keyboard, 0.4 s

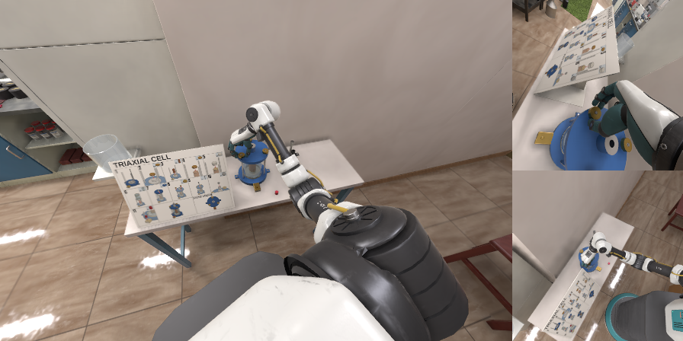R -63 523 526, 1 100 0, -100 1 5, 28, tips 15 25 125, 23 68 125, 7 68 125, -10 40 65, -22 40 58. Base. Head -35 50. Camera 714, 0 77 64, 100 0 0

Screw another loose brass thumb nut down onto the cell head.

> w1 e22 x22 thumb 2 16 -6 index -1 -6 -2 middle -1 -6 -3 ring 0 0 -2 little 1 0 -2
